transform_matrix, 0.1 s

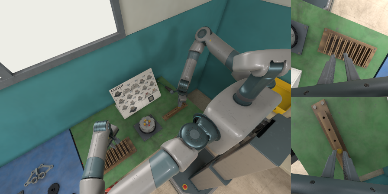R 405 -82 73, 0 0 -100, 84 -55 0, 19. L 379 527 198, 1 0 -100, -48 88 0, 25. Base. Camera -1 473 1065, 53 -30 -80, -57 -82 -8
right matrix: 0.549 0.836 -0.001 0.405 0.836 -0.549 0.004 -0.082 0.003 -0.003 -1.000 0.073; gripper: 0.019
left matrix: -0.875 -0.483 0.007 0.379 -0.483 0.876 0.001 0.527 -0.007 -0.003 -1.000 0.198; gripper: 0.025
base: 0.000 0.000 0.000

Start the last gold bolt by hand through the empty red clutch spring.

right matrix: 0.509 0.861 -0.001 0.405 0.861 -0.509 0.003 -0.085 0.002 -0.002 -1.000 0.068
left matrix: -0.876 -0.483 0.006 0.380 -0.483 0.876 0.001 0.527 -0.006 -0.002 -1.000 0.198
